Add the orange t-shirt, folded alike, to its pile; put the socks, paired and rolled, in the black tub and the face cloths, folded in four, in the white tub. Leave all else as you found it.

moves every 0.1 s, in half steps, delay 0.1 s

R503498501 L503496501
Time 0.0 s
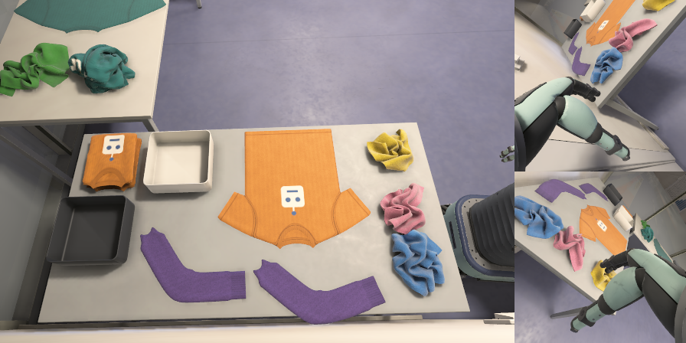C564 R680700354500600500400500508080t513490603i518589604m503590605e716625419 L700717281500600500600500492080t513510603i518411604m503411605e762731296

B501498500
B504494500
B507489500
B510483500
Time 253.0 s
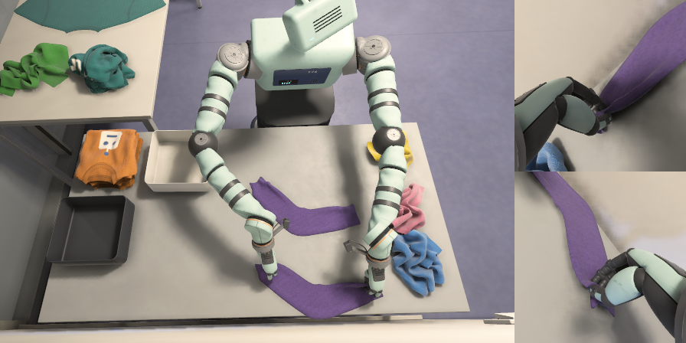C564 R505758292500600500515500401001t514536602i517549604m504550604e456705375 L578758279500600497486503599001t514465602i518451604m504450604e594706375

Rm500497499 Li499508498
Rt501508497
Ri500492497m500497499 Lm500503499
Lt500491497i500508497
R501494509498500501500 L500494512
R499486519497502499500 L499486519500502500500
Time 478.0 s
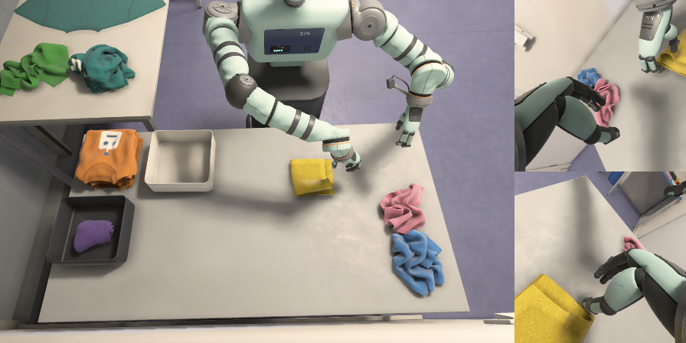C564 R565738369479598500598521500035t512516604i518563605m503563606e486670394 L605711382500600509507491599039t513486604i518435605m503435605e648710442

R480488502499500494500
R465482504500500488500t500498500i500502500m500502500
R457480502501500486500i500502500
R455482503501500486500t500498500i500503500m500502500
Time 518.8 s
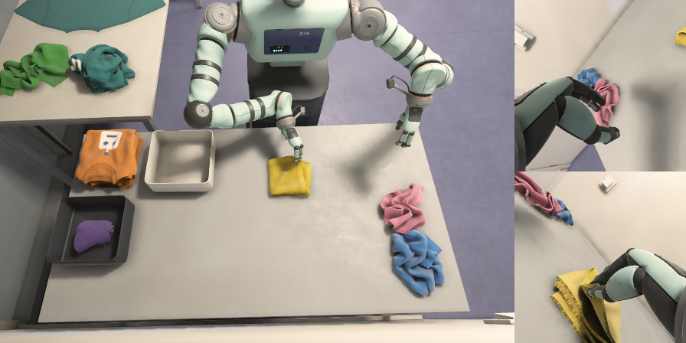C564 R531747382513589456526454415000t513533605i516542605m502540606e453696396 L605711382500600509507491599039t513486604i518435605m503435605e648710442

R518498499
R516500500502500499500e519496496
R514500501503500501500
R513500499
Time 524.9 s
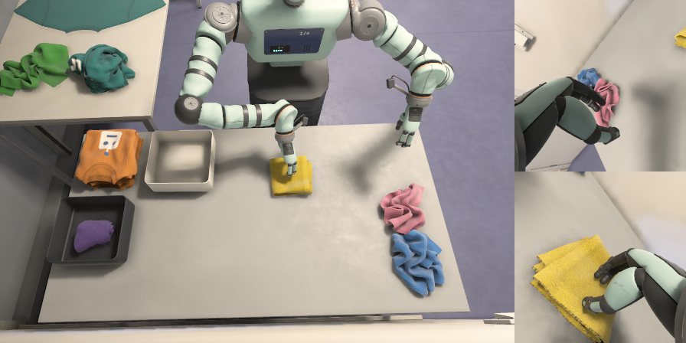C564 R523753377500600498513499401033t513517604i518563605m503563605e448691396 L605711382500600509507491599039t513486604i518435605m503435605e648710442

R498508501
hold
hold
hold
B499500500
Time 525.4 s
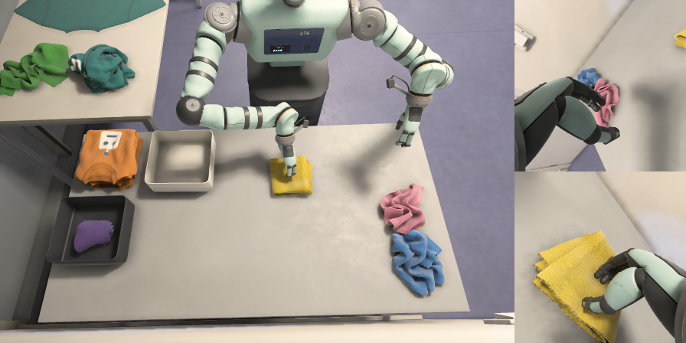C564 R523755377500600499512500401034t513516604i518562605m503563605e448691396 L605711382500600509507491599039t513486604i518435605m503435605e648710442

B498500500
R498500504 B496500500
B495500500
B494500500
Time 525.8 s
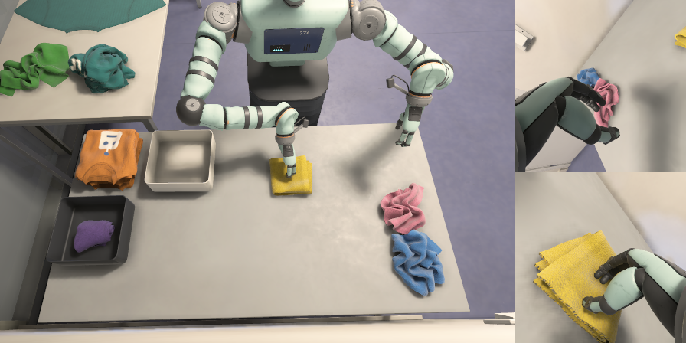C564 R523755378500600499512500401033t513517604i518563605m503563605e448691397 L605711383500600509507491599039t513486604i518435605m503435605e648710443

Ri500499500m500499501 B493500500
B492500500
R499498503t500499500 B491500500
Rt500498500 B490500500
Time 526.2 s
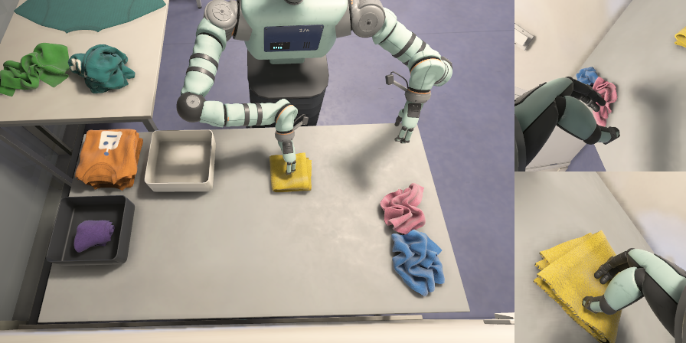C564 R523755381500600499512499401033t513517604i518563605m503563606e448691400 L605711386500600509507491599039t513486604i518435605m503435605e648710446

Rm500499500 B490500500
B490500500
B490500500
Rt500499501 B490500499
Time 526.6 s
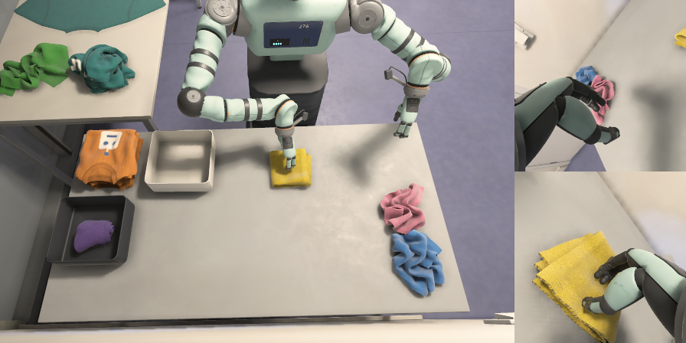C564 R523755386500600499512499401033t513516604i518562605m503562606e448691405 L604711391500600509507491599039t513486604i518435605m503435605e648710451

Ri500500501 B490500499
Rm500499499 B490500500
B490500500
B491500500
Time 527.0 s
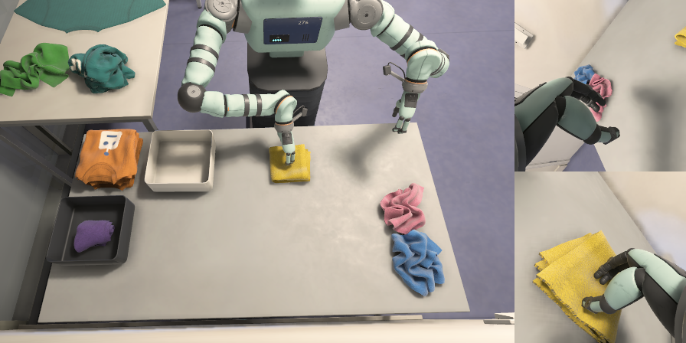C564 R523755389500600499512499401033t513516605i518562606m503562606e448691409 L604711394500600509507491599039t513486604i518435605m503435605e648710454

B492500500
Ri500500499 B493500500
Rt500499500 B494500500
Rm500501500 B496500500
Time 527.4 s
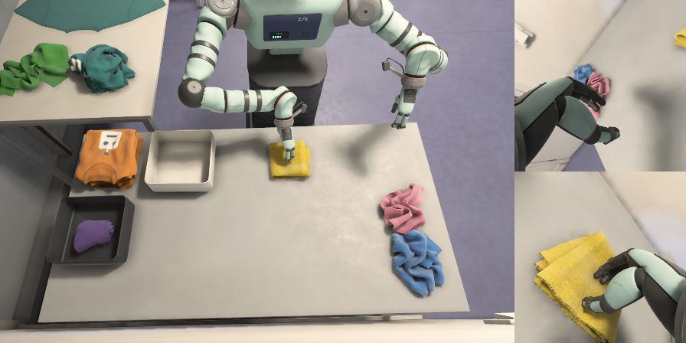C564 R523755393500600499512499401033t513516605i518562606m503562605e448691413 L604711398500600509507491599039t513486604i518435605m503435605e648710458

Rt500498499 B497500500
B498500500
B498500500
B492500500
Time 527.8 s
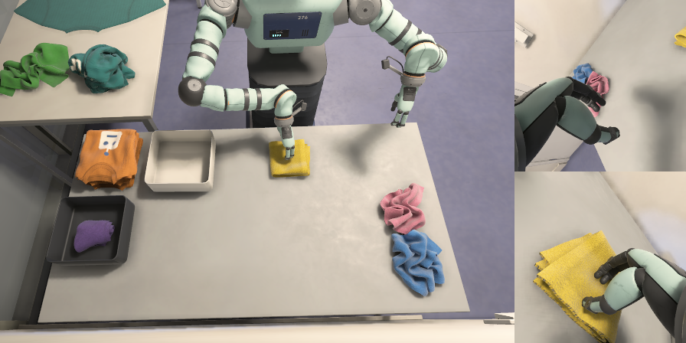C564 R523755395500600499512499401034t513516604i518563605m503563605e448691414 L604711400500600509507491599039t513486604i518435605m503435605e648710459

B479500500
R498496508500500500500t501504500i500497500m500499500 B465500500
Rt501508499i500494499m500497499 B454500499
Rt501512498i500491498m500496499 B450500499
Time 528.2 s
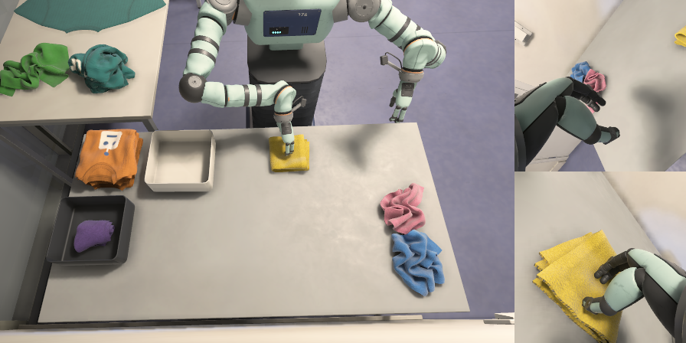C564 R523755405499600500512500401032t513518604i518562605m503563605e447691428 L604711410500600509507491599039t513486604i518435605m503435605e648710474

Rt500508499i500494499 B453500499
Rt500503500i500498500m500498500 B463500500
Rt500498501m500498501 B478500500
Rt500497501
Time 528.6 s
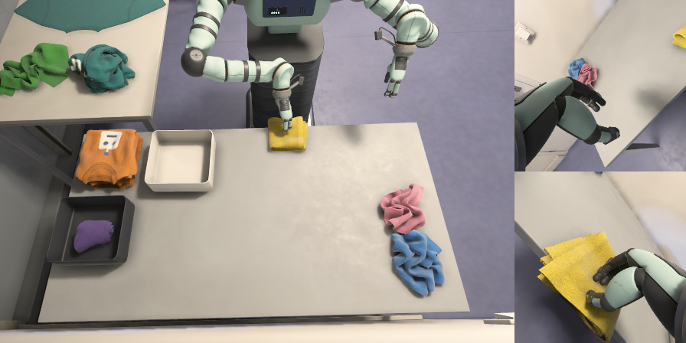C564 R522754425499600499511499401019t513526603i518556604m503559604e447692444 L604710430500600508508492599039t513486604i518435605m503435605e647711489

R499502494t500497501
Rm500499500
Ri500501501
hold
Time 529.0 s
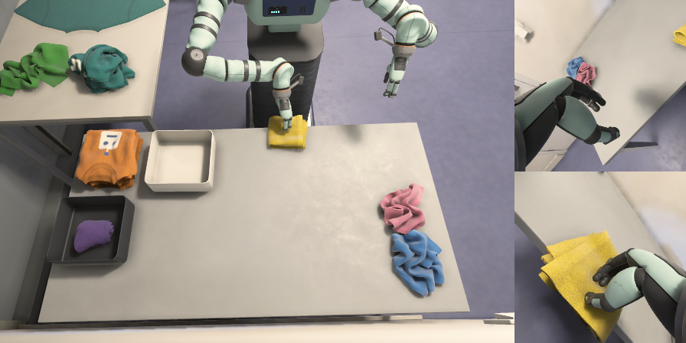C564 R522755424499600500511500401020t513524604i518555604m504557604e447691444 L604711428500600509508491599039t513486604i518435605m503435605e647710489

Rt500499501
hold
Rm500499500
hold
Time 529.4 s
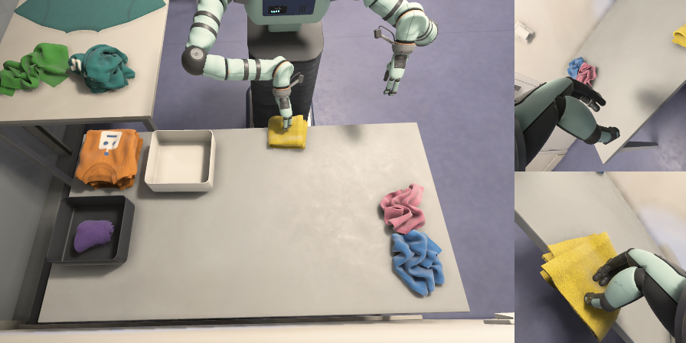C564 R522755425499600500511500401022t513523605i518556605m504558605e447691444 L604711430500600509508491599039t513486604i518435605m503435605e647710489

Ri500499500m500499500
R498494504
R499486505497502499500
R499480505495504499500m500499500
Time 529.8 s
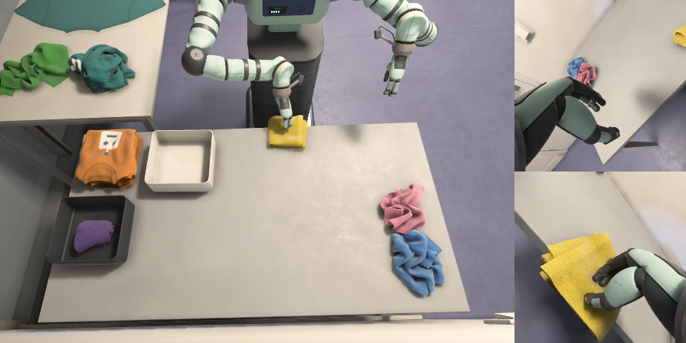C564 R522755425499600500511500401021t513522605i518555605m504557605e447691444 L604711430500600509508491599039t513486604i518435605m503435605e647710489

R500480507492504498500
R501482509490504499500i500501500
R500490516486504499500t500498500i500503501m500502501
R501498522481506499500t500497499i500504500m500503500
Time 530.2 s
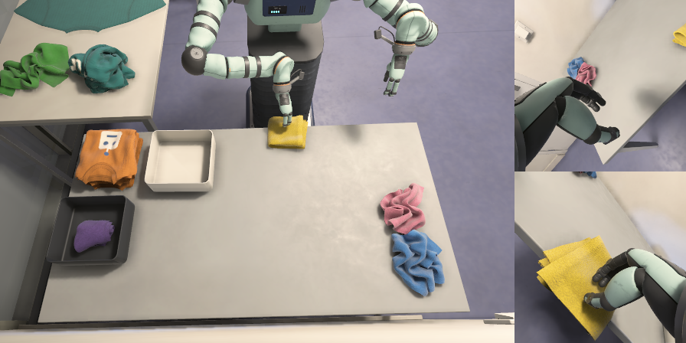C564 R522751426500600493508493401021t513522605i518555605m504556605e448691444 L604711429500600509508491599039t513486604i518435605m503435605e647710489

R501502525481508499500t500491500i500509500m500509500
R501502525481508499500t500497500i500503500m500503500
R502502524481506499500t500493500i500507500m500507500
R502500524481506499500t500497500i500503500m500502500e516548512
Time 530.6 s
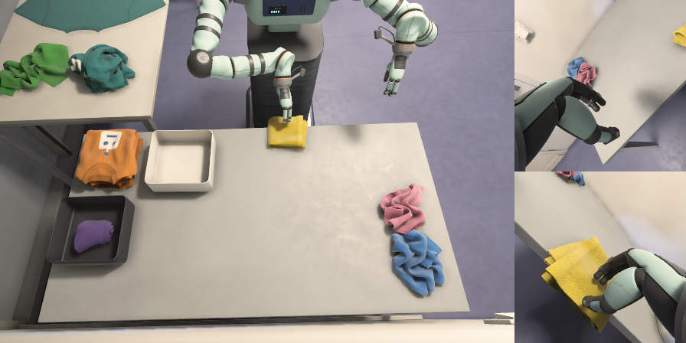C564 R523751431500598478503478402033t513517605i518562606m503562605e453696444 L604711429500600509508491599039t513486604i518435605m503435605e647710489

R502502527481506499500t500493500i500507500m500506500e510570522
R501504522479506500500t500498500i500502500m500502500e506574527
R500508512479504500500t500496500i500504500m500504500e503564529
R499512505478500499500t500497500m500503500e499552526
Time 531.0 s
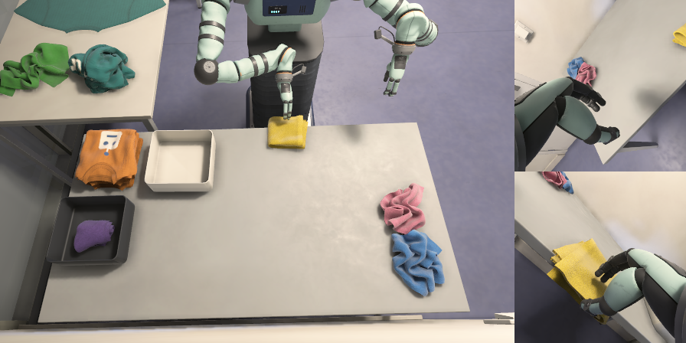C564 R524752435499593464499464407042t513512605i518567606m503567605e454711450 L604711430500600509508491599039t513486604i518435605m503435605e647710489

R498514504478500499500e498544524
R499514503479500500500t500498500i500502500m500502500e500540523
R498514501479500500500e500532521
R498514501479500500500t500498500m500501500e500530521
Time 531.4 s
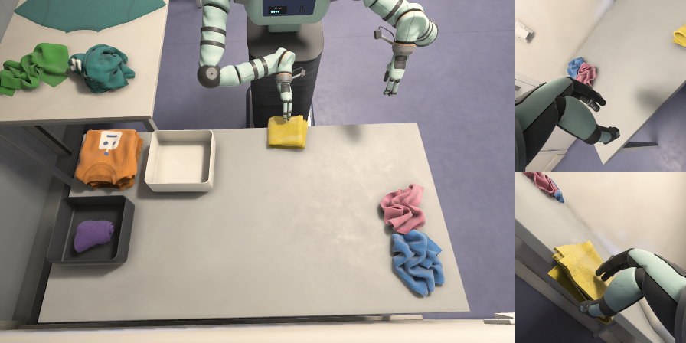C564 R524756434499587450499450413048t513509605i518570606m503570605e454721455 L604711429500600509508491599039t513486604i518435605m503435605e647710489

R498514501479500500500t500499500e500528521
R499510498481500499500t500501500i500499500m500499500e502520515
R499502489488500500500t500501500m500499500e499504503
R498494480494500501500i500500499m500500501e499492494
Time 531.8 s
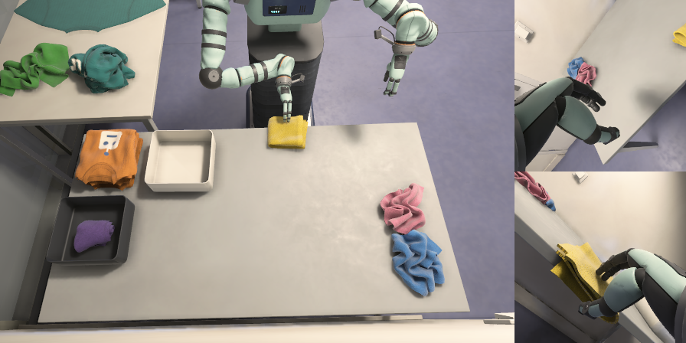C564 R524758433499579439498439421049t513509605i518570606m503570605e454725458 L604711430500600509508491599039t513486604i518435605m503435605e647710489

R499492478t500507500i500496500m500498500e497488490
R499492478497500499500t500503500i500497500m500497500e498488492
R499490478497500499500t500505499i500496500e498488492
R499490482497500499500t500501500i500499500m500499500e497490495
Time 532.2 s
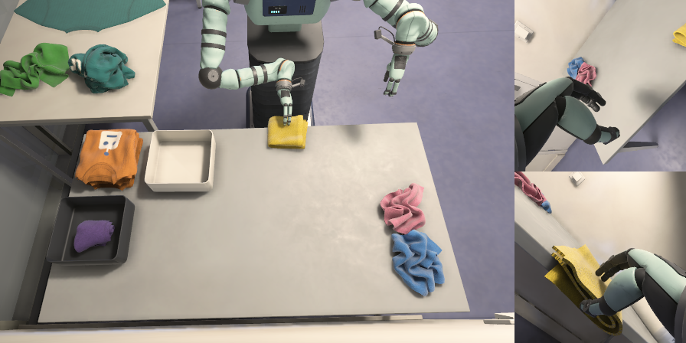C564 R524758429499577437499437423043t513512605i518567605m503568605e453724457 L604711429500600509508491599039t513486604i518435605m503435605e647710489

R499492489t500501500i500499500m500499500e497498499
R498492497t500508499i500494499m500497499e497502502
R499492498t501516497i500489498m500494499e497504502
R499492498t499500500i500499500m500499500e496504505
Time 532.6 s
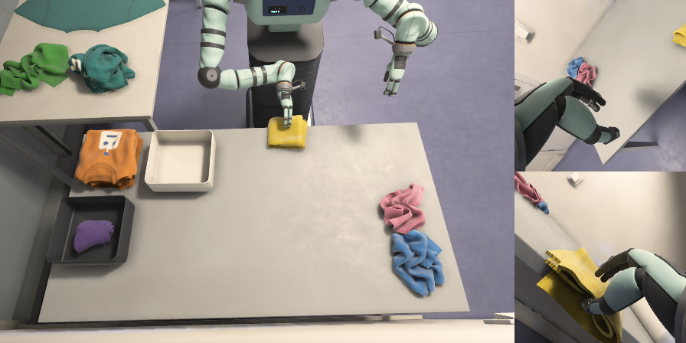C564 R524756425499577436498436423035t513517604i518563605m503565605e452724457 L604711430500600509508491599039t513486604i518435605m503435605e647710489

R499494498t500501501i500498501m500496501e496504505
R499492498t499499501i500498501m500496500e497502502
R499492498i500496500m500495500
Rt500504500i500495500m500495500
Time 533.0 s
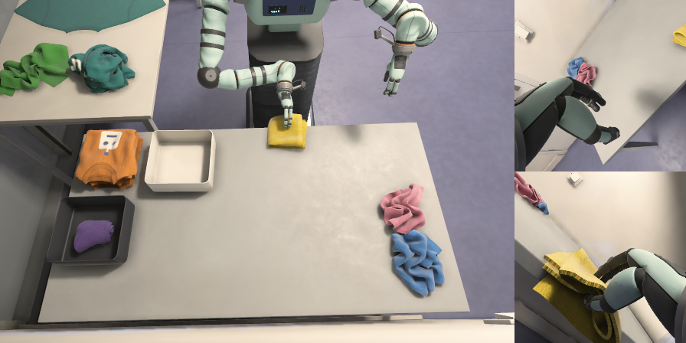C564 R524755425499577436498436423027t513520604i518559605m503561605e452725458 L604711430500600509508491599039t513486604i518435605m503435605e647710489

R498494501m500496500
Rt500503500i500496500m500495500
Rt500504500i500496500m500495500
Rt500502500i500498500m500498500
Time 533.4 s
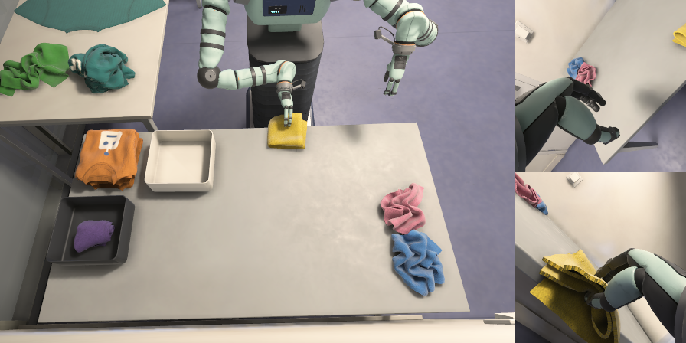C564 R524754424499577436498436423020t513523604i518555605m504556605e452725458 L604711429500600509508491599039t513486604i518435605m503435605e647710489

Rt501507499i500496499m500499500
Rt501514496i500491497m500496498
Rt502519494i499487496m500494498
R498498504m500494498
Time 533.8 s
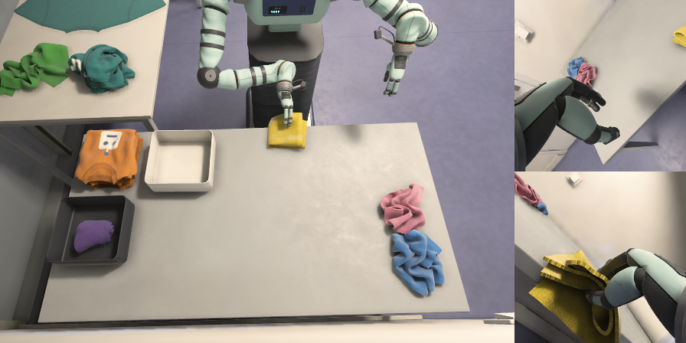C564 R524754424499577436498436423009t513530603i518551605m504553605e452725458 L604711429500600509508491599039t513486604i518435605m503435605e647710489

Rm500495498
Rt502514494i500489496m500495498
Ri500488496m500495498
R499498503
hold
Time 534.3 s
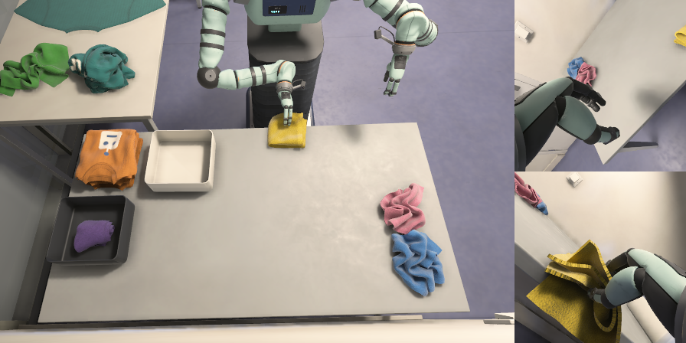C564 R524755425499577436498436423007t513531603i518549605m503551604e452725458 L604711429500600509508491599039t513486604i518435605m503435605e647710489

hold
Rt502515494m501495498
hold
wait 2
R497496506498496501500
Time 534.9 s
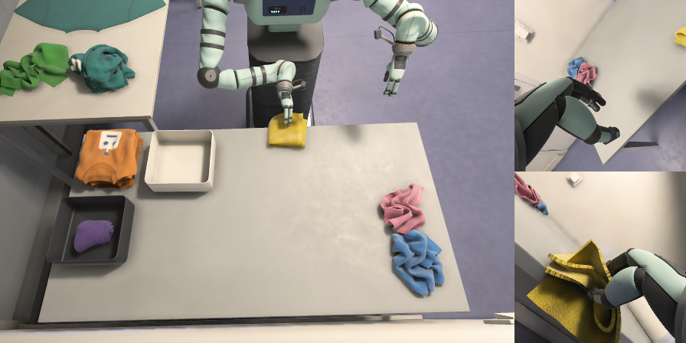C564 R524755425499577436498436423006t513531603i518549605m504550604e452725458 L604711429500600509508491599039t513486604i518435605m503435605e647710489

R498494513497494499500t501510497i500493497m499497499
R498492513497494499500t500497500i500503500m499504501
R498494513497494499500t500494501i500504500
R498494513496494500500t499488501i500510500m500509501
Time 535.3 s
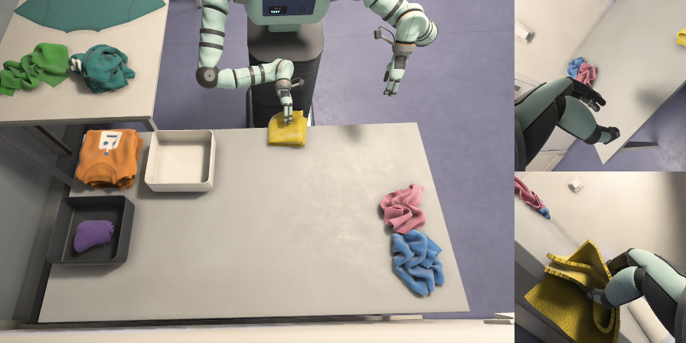C564 R524754427502575434502434425012t513528604i518552605m503553605e450724458 L604711430500600509508491599039t513486604i518435605m503435605e647710489

R499494514496494500500t499493501i500505500m500503500
R500498516496496500500t500490500i500508500m500506500
R499500519495500499500t500497500i500502500m500501500
R499502522495500499500t500494500i500506500m500507500e499524519
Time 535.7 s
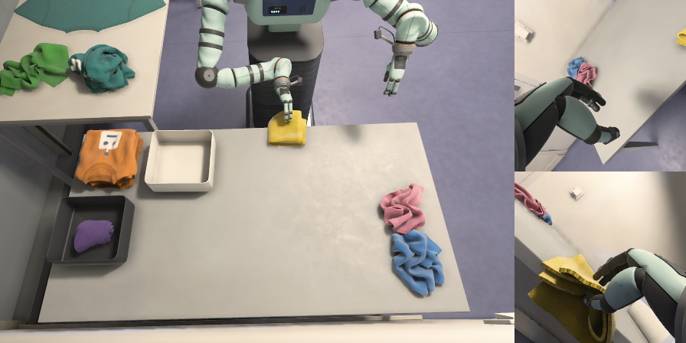C564 R524754430504573432504432427029t513518604i518560605m503559605e450725459 L604711429500600509508491599039t513486604i518435605m503435605e647710489

R497502523495500499500t500499500i500502500m500503500e497524523
R497502523493500500500t500494500i500507500m500508500e498522520
R498502520493500500500t500498500i500502500m500502500e500518516
R499508510496500500500t500493500i500507500m500507500
